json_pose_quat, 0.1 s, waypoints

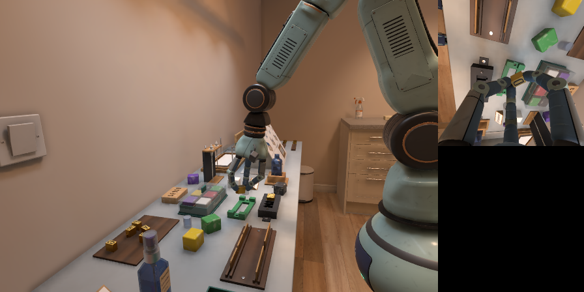R 365 -20 107, 17 0 -99, 96 -22 17, 17, tips 0 -8 146, 27 16 147, -8 5 146. Base. Camera 179 640 369, 37 -91 -20, -93 -36 -4
{"arm": {"position": [0.365, -0.020, 0.107], "rotation": [0.052, 0.779, 0.621, 0.068], "gripper": 0.017, "thumb": [0.000, -0.008, 0.146], "index": [0.027, 0.016, 0.147], "middle": [-0.008, 0.005, 0.146]}, "base": [0.000, 0.000, 0.000]}

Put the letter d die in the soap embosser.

{"arm": {"position": [0.324, -0.079, 0.097], "rotation": [0.007, 0.932, 0.361, 0.014], "gripper": 0.001, "thumb": [0.000, -0.006, 0.145], "index": [0.020, 0.012, 0.144], "middle": [-0.004, 0.005, 0.145]}, "base": [-0.001, 0.000, 0.000]}
